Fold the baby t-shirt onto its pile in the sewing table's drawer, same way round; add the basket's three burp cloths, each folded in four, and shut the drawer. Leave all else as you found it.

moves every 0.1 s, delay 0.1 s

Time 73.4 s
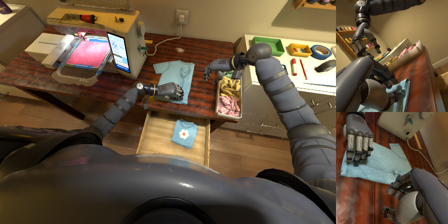C565 R558617352500600500420500561026t515526624i521567626m504567625r487567622l472569609e616591273 L519641338565576503424565497016t515468624i521436625m504437625r488440622l472437609e423620276

hold
Lt500499500m500501500
L500500500i500501500
R500500501t500504500i500494500m500496500r500495500l500496500 L499500500500500501500t500503500i500497500m500497500r500496500l500496500
R500501506t500505500i500493500m500495500r500494500l500495500 L496499501500500502500t500506500i500494500m500494500r500494500l500494500
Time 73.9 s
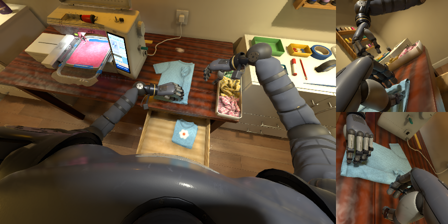C565 R559617352500600500420500561025t515527624i521567626m504567625r487567622l472569609e616591273 L519641338565576503424565497019t515470625i521436625m504436625r487436622l472434609e423620276

R499503512t500505500i500493500m500495500r500494500l500495500 L492497502500500503500i500495500
R498505519t500504500i500493499m500495500r500494500l500495500 L487495504499500505500r500497500
R498506524t500504500i500493499m500495500r500494500l500495500 L483494505499499507500
R498507526500499500500t500504500i500494500m500495500r500494500l500495500 L480492505499495508500
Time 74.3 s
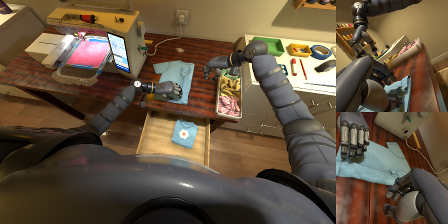C565 R558619358500600500420500561011t515533624i521557625m504560625r487559622l472562609e613591277 L515639340560580503420560496030t515476625i521431625m504431626r487430622l472429609e420618278

R497508526501499500500t500504500i500495500m500495500r500494500l500495500 L481489505498492508500
R496509523502499500500t500505500i500496500m500495500r500495500l500495500 L483489504498490508500
R496509521502499499500t500505500m500494500l500495500 L485489504498488508500
R496508519502499499500t500505500 L487489503498488508500
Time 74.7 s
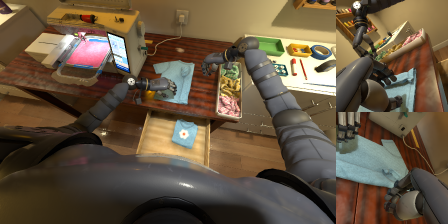C565 R557623369500600501419499559000t515538624i521551626m504554626r487552622l472556609e607590284 L506635342548587507414549484030t515476625i521431625m504431626r487430622l472429609e411614279

R496507517502499500500t500502500m500499500 L488488503498488508500
R496508515502498500500t501510497i499494498m500497499 L488488504498488508500
R496508514t502523490i498487495m501494497 L489489504498488507500
R496507512501499499500t503526488i498485493m501493496 L490490504498488507500
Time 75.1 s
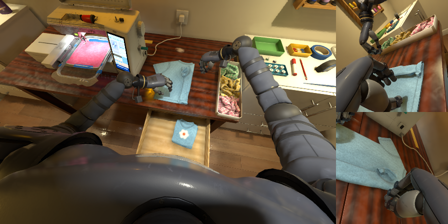C565 R555626377500600503418498557000t515542624i521551626m504550625r487551622l472553609e601589289 L500630344535593512414537466030t515476625i521431625m504431626r487430622l472429609e406610278

R496507510502499499500t502515494i499490496m500496498 L489491504498488508500
R496506509502499500500t501505498i500495498m500499500 L489492505497488507500
R497506509501499500500t501500499i501497499m500501500 L489492506496488505500
R496506509501499500500t501500499i500497499 L489493506495487504500
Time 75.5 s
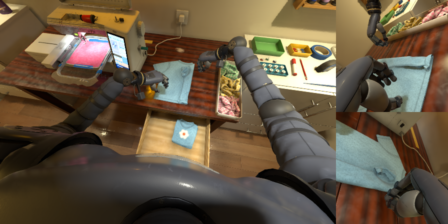C565 R553630382501600505417498556000t514544623i521552626m504550625r487551622l472553609e596589292 L494627346523596514418527449030t515476625i521431625m504431626r487430622l472428609e405610279

R496506508502499499500t500501499i500498499 L489493507495487505500
R496506507 L490493507496488505500
R497506507501499500500m500499500 L490493507496488505500
R497505506501499500500 L490494508495487505500
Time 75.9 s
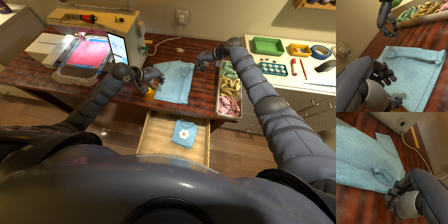C565 R551632385502600507416498555000t514542623i521552626m504550625r487551622l472553609e592588295 L489624349514598510428517432030t515476625i521431625m504431626r487430622l472428609e407610281

R496505505501499500500 L491494509495487505500
R497505505501499500500 L491495509495487505500
R496504504502499500500 L491495509496488505500
R497504503i500497499 L493496508496490504500
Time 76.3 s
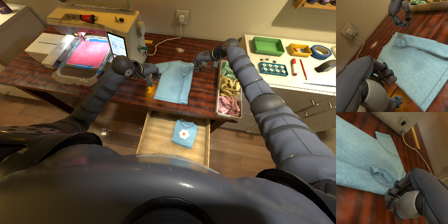C565 R550635388501600508415497553000t514542623i521552626m504550625r487551622l472553609e589588297 L485621352505600505443507418030t515476625i521431625m504431626r487430622l472428609e411610286

R498504501501499499500 L494497506497491503500
R499502501 L496498505498493503500
R499501500 L498499503498496502500
R499500500 L499499502499498501500
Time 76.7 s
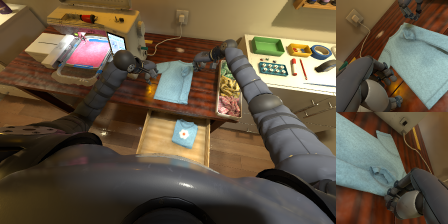C565 R549636389502599510415497552000t514542623i522551625m504549625r487551622l472553609e588588297 L482620355501600500453501412030t515476625i521431625m504431626r487430622l472428609e414610290

hold
hold
hold
R497503500t501502500
R493506500500501500500
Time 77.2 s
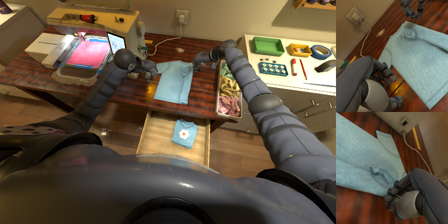C565 R549636389502599510415497552000t514542623i522551625m504549625r487551622l472553609e587588297 L482620355500600500454500411030t515476625i521431625m504431626r487430622l472428609e415609291

R489508501500502501500
R486509502500503501500
R481510502501504500500
R476508503502504500500
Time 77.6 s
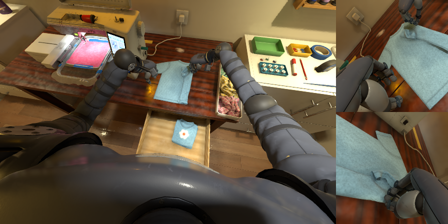C565 R543640389501600510417496555000t515542624i522551626m504550625r487551622l472553609e584589297 L482620355500600500454500411030t515476625i521431625m504431626r487430622l472428609e414609291

R474505504502505500500t501508497i499492498m500498499r500496500l500496500
R473502504503505500500t503522490i498485494m500495497
R472501503503505500500t505534482i497478490m501491495
R472501503503504500500t505533481
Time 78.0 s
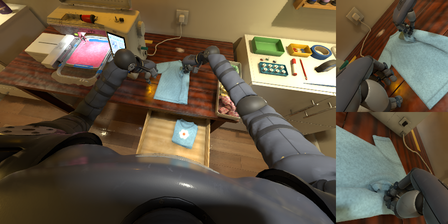C565 R531642391502599513421494561000t515545622i524549625m504549624r487548622l472550609e579591298 L482620355500600500454500411030t515476625i521431625m504431626r487430622l472428609e415609291

R473500504503504500500t506529483
R473500503503504500500t506528483i497479489
R473500503503503500500
R474498502503503500500m500490495
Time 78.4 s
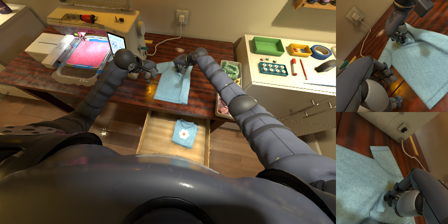C565 R519642392503598517425491565000t513548622i521548625m505550625r487547622l472549609e572592299 L482620355500600500454500411030t515476625i521431625m504431626r487430622l472428609e415609291

R480489498i497480490e497498501
R487481492501501500500
R494477488
R495479484499499500500
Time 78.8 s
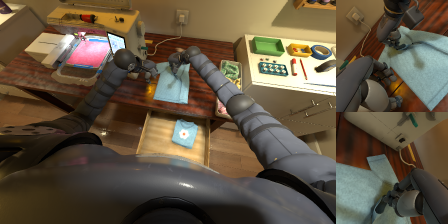C565 R511636391504598520427489567000t513549621i522547625m503549625r487547622l472549609e570592299 L482620355500600500454500411030t515476625i521431625m504431626r487430622l472428609e415609291

R497482481497498501500
R499485478496497501500
R502488477495497500500t505515493i498491495m501495497r500504500l500504500
R503490475495497500500
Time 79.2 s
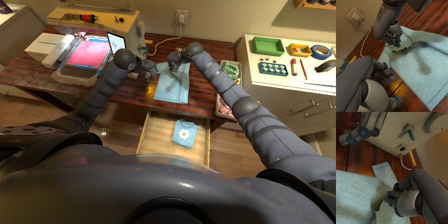C565 R510629382503599516425492565000t513549621i522547625m503549625r487547622l472549609e575593297 L482620355500600500454500411030t515476625i521431625m504431626r487430622l472428609e415609291

R504493475496497501500t506526485i497484491m502492495
R506495475496498501500t506522489i498485493m501492496
R508495474496498500500t503513493i499491496m500494497
R508496475496498500500t502504497i500495498m499497499
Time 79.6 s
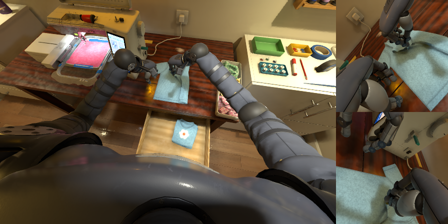C565 R513626370501599510422495563000t512550621i521549625m503551625r487551622l472553609e582596294 L482620355500600500454500411030t515476625i521431625m504431626r487430622l472428609e415609291

R508498479496498500500t502495500i501500500m501499500
R507499483497498500500t501495501i500501501m501500501
R505500487t500496501i500501501m500500501
R504500490
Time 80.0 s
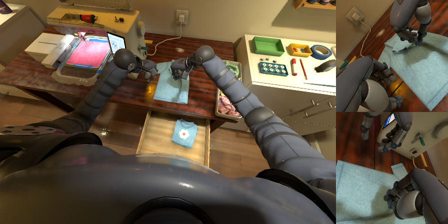C565 R516625361501600506420497561000t513546621i523550626m503550625r487551622l472553609e588597290 L482620355500600500454500411030t515476625i521431625m504431626r487430622l472428609e414609291

R502499495499500500500
Rt500497500m500501500
Ri501501500
hold
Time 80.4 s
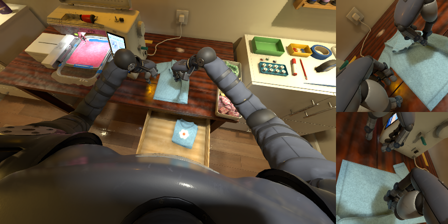C565 R517625359501600505421498561000t513545621i523549625m503550625r487551622l472553609e589598289 L482620355500600500454500411030t515476625i521431625m504431626r487430622l472428609e414609291

R500500500t500497501i501503501
R501500501500501500500t500486504i503514504m499511503r499511502l497511502
R502500502500503501500t500467504i504536504m497532503r499528503l496526502
R503500504500504501500t500454501i500545500m499540501r499539501l498537498
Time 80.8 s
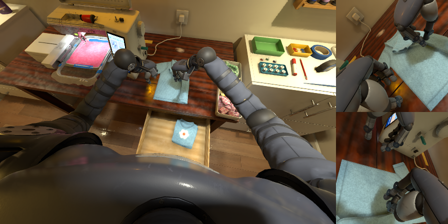C565 R517625360501600505421498562006t512536623i525556627m502558628r487558623l470560611e589598289 L482620355500600500454500411030t515476625i521431625m504431626r487430622l472428609e414609291

R505501505499506500500t501463499m501535498r501536497l502530495
R506501506499508500500i498524496m503520497
R506501507499509500500t501493499i498514497l503508497
R506501507499510500500t501498500
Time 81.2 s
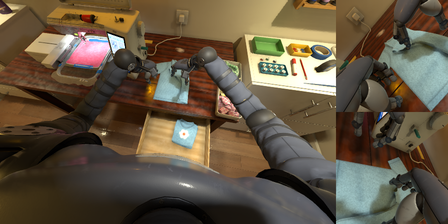C565 R519625362501600504428498569088t513494624i524596627m503598627r487598622l471595607e589598288 L482620355500600500454500411030t515476625i521431625m504431626r487430622l472428609e414609291

R506501507499510500500t501500500i499503499l501503499
R506501507499509501500i499499500m500500499l500502499
R506502508500509501500t501501501i499498500
R505502508500510500500
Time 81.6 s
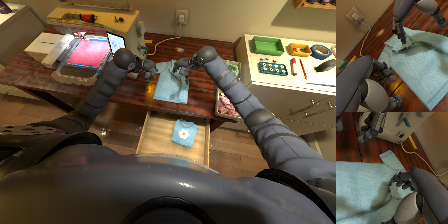C565 R522626365500600502439499579091t514494624i522600626m504600626r487600621l472598605e588599289 L482620355500600500454500411030t515476625i521431625m504431626r487430622l472428609e415609291

R505502507499510500500
R505502507499510500500
R505503507499510500500
R504503507499509500500
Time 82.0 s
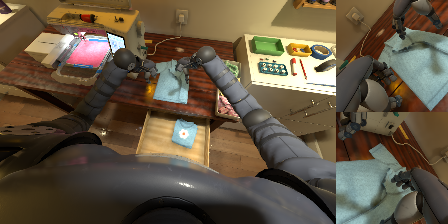C565 R524627369500600501452500588090t515494625i521600626m504600625r487600621l472598605e587599289 L482620355500600500454500411030t515476625i521431625m504431626r487430622l472428609e415609291

R504502508500509500500
R504502508500510500500
R504502507500510500500
R504502506500509500500
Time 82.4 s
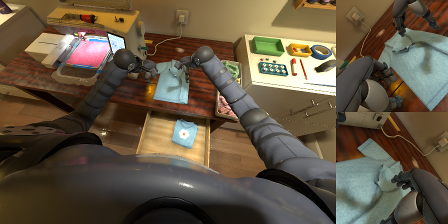C565 R526628372500600500466500594090t515494625i521600626m504600625r487600621l472598605e584600289 L482620355500600500454500411030t515476625i521431625m504431626r487430622l472428609e414609291

R503502506500509500500
R503503507501510500500
R503504507501510500500
R503504507500510500500
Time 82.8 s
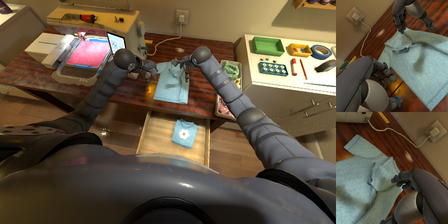C565 R527629375500600500480500598090t515494625i521600626m504600625r487600621l472598605e582600290 L482620355500600500454500411030t515476625i521431625m504431626r487430622l472428609e415609291

R503504507500510500500
R503505507500509499500
R503507507500509499500
R502508507500510500500
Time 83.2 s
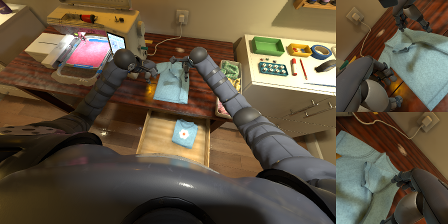C565 R529631378500600500495500600090t515494625i521600626m504600625r487600621l472598605e578600291 L482620355500600500454500411030t515476625i521431625m504431626r487430622l472428609e414609291

R502509507500510500500
R502512506500508500500
R501514505501506500500
R501515504501505500500
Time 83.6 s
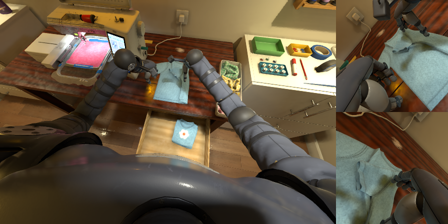C565 R530636381500600500508500600090t515494625i521600626m504600625r487600621l472598605e574601292 L482620355500600500454500411030t515476625i521431625m504431626r487430622l472428609e415609291

R500513503500503500500e497500501
R500507501
R500502500r500498500l500499500
Rt500505501i500498500m500498500r500495500l500497501
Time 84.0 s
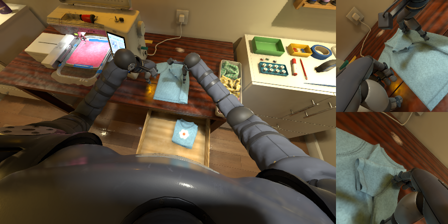C565 R530641382500600500512500599090t515494625i521600626m504600625r487600621l472598605e573601292 L482620355500600500454500411030t515476625i521431625m504431626r487430622l472428609e415609291

Rt500509502i499495501m500497500
Rt500510501m500497500
Rt500505500r500498500l499502499
Rt500500499
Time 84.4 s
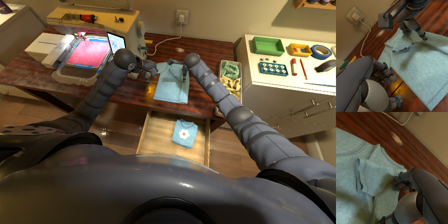C565 R530641382500600500512500599077t515503626i521595626m504597625r487595621l473592608e573601291 L482620355500600500454500411030t515476625i521431625m504431626r487430622l472428609e415609291

Rt500497499r500498500l499502499
Rt500496499i500501499r500498500l499502499
R500502500m500499500
R500504500t500497500l499502499
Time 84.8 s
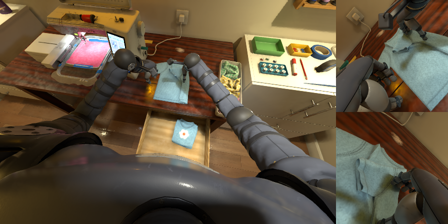C565 R530641382500600500512500599080t515501625i520595626m504596625r487592621l473590609e573601292 L482620355500600500454500411030t515476625i521431625m504431626r487430622l472428609e415609291

R500505500t500499500r500498500
R500505500t500499500
hold
hold
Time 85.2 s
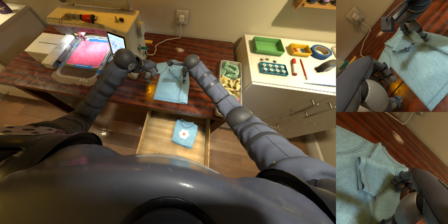C565 R530643382500600500512500599082t515499625i521596626m504596625r488591621l473589609e572602291 L482620355500600500454500411030t515476625i521431625m504431626r487430622l472428609e415609291

R501501499
hold
R500500500
hold
R501500500500501500500
R502500499
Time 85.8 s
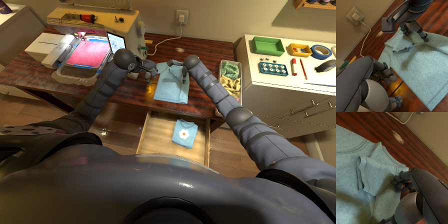C565 R530643382500600500512500599082t515499625i521596626m504596625r488590621l473589609e572602291 L482620355500600500454500411030t515476625i521431625m504431626r487430622l472428609e414609291

R504500498500501500500
R506500497
R508500496500501500500t500499500
R509500495500502500500
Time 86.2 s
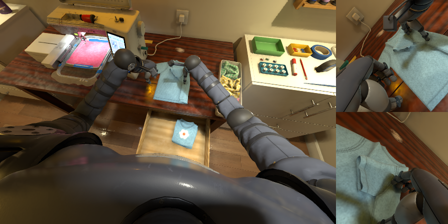C565 R531643382500600500514500599082t515499625i521596626m504596625r488590621l473589609e573602290 L482620355500600500454500411030t515476625i521431625m504431626r487430622l472428609e415609291

R510500495500502500500
R509500496500502500500
R507500497
R505500498500501500500
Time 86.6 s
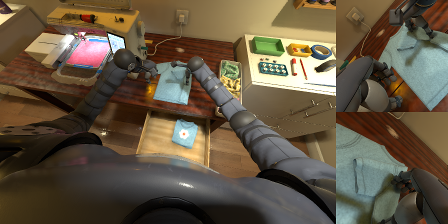C565 R535643380500600500517500599083t515498625i521596626m504596625r488590621l473589609e576604288 L482620355500600500454500411030t515476625i521431625m504431626r487430622l472428609e414609291

R503500499
hold
hold
R502500499
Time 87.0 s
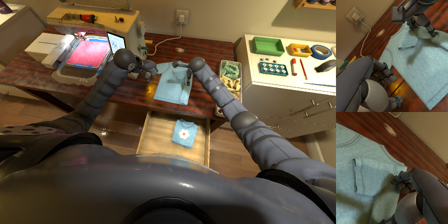C565 R537643379500600500517500598083t515498625i521596626m504596625r488590621l473589609e577604288 L482620355500600500454500411030t515476625i521431625m504431626r487430622l472428609e415609291

R504500498
R507501497500499500500
R509500496
R511500495501499500500
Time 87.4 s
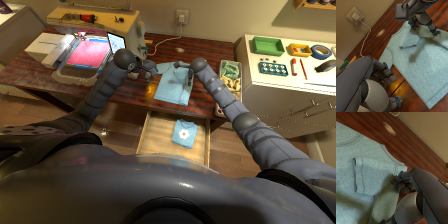C565 R539643378500600500517500599083t515498625i521596626m504596625r488590621l473590609e579605287 L482620355500600500454500411030t515476625i521431625m504431626r487430622l472428609e415609291

R512501495501498500500
R513500494
R514500494500499500500
R514500495
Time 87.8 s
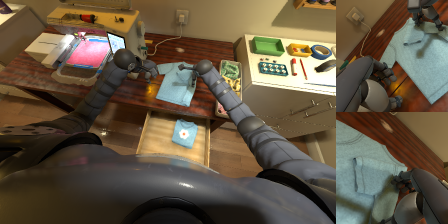C565 R544643376500600501515499599083t515498625i521596626m504596625r488590621l473590609e584606284 L482620355500600500454500411030t515476625i521431625m504431626r487430622l472428609e415609291

R513500495500499500500
R512500496
R509500496500499500500
R507500497l500502499e508498497
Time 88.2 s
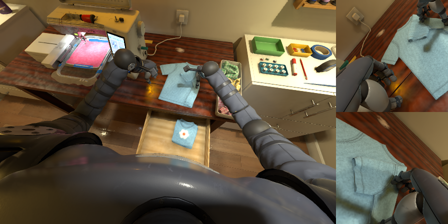C565 R550643374500600501513499599083t515498625i521596626m504596625r488590621l473590609e588606281 L482620355500600500454500411030t515476625i521431625m504431626r487430622l472428609e414609291

R505500498e506497499
R503500500
Rl499503499
hold
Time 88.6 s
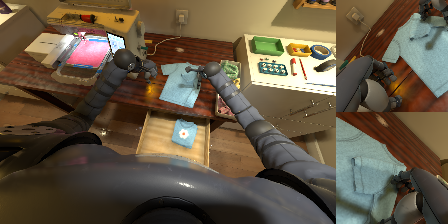C565 R552643373500600502513499599083t515498625i521596626m504596625r488590621l474588609e591606280 L482620355500600500454500411030t515476625i521431625m504431626r487430622l472428609e414609291

hold
R502500499
R504500498500499500500
R506500498
R508500497
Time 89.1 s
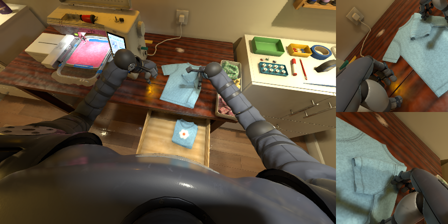C565 R553643373500600501512499599083t515498625i521596626m504596625r488590621l473590609e592606279 L482620355500600500454500411030t515476625i521431625m504431626r487430622l472428609e415609291

R511500496500499500500
R512500496
R511500497500499500500
R510500498
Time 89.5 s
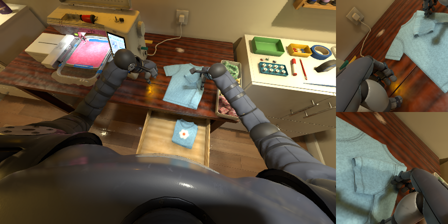C565 R557643372500600501511499599083t515498625i521596626m504596625r488590621l473590609e595606277 L482620355500600500454500411030t515476625i521431625m504431626r487430622l472428609e414609291

R507500498500499500500
R504500498
hold
hold
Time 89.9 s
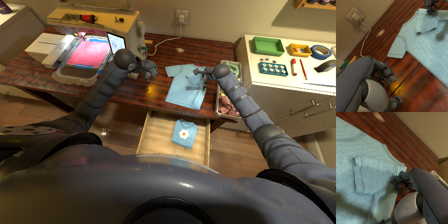C565 R560643371500600502510498599083t515498625i521596626m504596625r488590621l473590609e597605276 L482620355500600500454500411030t515476625i521431625m504431626r487430622l472428609e414609291

hold
R501495500t500509500i500496500m500497500
R501488499499499500500t501523500i500488501m500493500
R500480499499498500500t502536498i500482501m500490500
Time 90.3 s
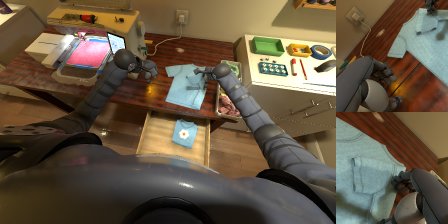C565 R561642371500600501510499600075t515503625i520593626m504594625r488590621l473590609e598605276 L482620355500600500454500411030t515476625i521431625m504431626r487430622l472428609e414609291

R498476498499496500500t502536493i500479499m501487499r500496500l500498500
R496476495500492500500t502531490i500478496m501482498r500489500l500491500
R493480492500488500500t498492501i501505499m500496500r500493500l499494500
R490483488499486500500i501504501m500493501r500488500l499492499
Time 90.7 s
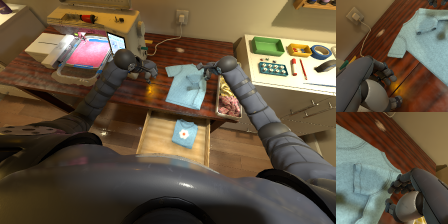C565 R559632369500600501500499600012t517545618i521567624m505576624r488583621l473583610e600602277 L482620355500600500454500411030t515476625i521431625m504431626r487430622l472428609e415609291

R487484485499486500500i500500501m500497501r500488500l499490500
R488488486500488500500i500495500l500495500
R494495492t500499500i500498500m500498500l500495500
R498500498500498501500t501514497i500494499m500497499l500497500
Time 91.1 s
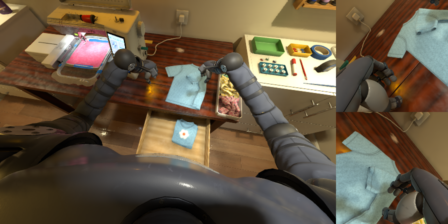C565 R555626363501600500481500598032t515525624i521571625m504573625r488571621l472575609e604600276 L482620355500600500454500411030t515476625i521431625m504431626r487430622l472428609e415609291

Rt500499500i500498500m500497500
Rt501506499i500495499
Rt500492502i500502501
R496500498500499500500t500495501i500502500 L501500501
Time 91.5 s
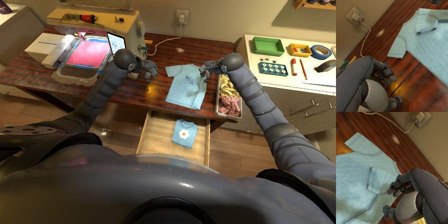C565 R554626363500600500481500598023t515530623i521567625m504570625r488570621l472572609e604600276 L482620355500600500454500411030t515476625i521431625m504431626r487430622l472428609e414609291

R491500495500496500500 L502500504500502500500
R484500492500493500500i500501500 L504500508501503499500
R478500490500491500500 L506501511501504499500
R472501487500489500500 L507501514502505499500
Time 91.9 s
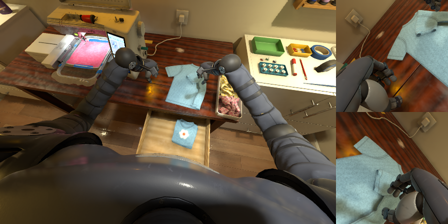C565 R549626360500600500473500596030t515525624i521569625m504570625r488570621l472572610e603601276 L483620358501600501451501413030t515476625i521431625m504431626r487430622l472428609e415609292

R467501485500487500500 L509502518502506499500
R466502485500485500500 L511504520502506499500
R465502485500484500500 L511504521502506499500
R466503485499485500500 L511505522502507498500
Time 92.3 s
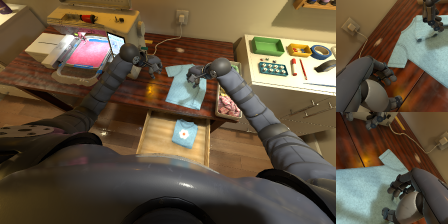C565 R535627354500600501454500589030t515525624i521569625m504570625r488570621l472572610e600602277 L487622366502600503443503418030t515476625i521431625m504431626r487430622l472428609e418608296

R467503487499485500500 L511506522502507498500
R468503488500484500500 L511506522502507498500
R469504489500484500500 L511507523502507498500
R468506489499485500500 L513510525503509498500
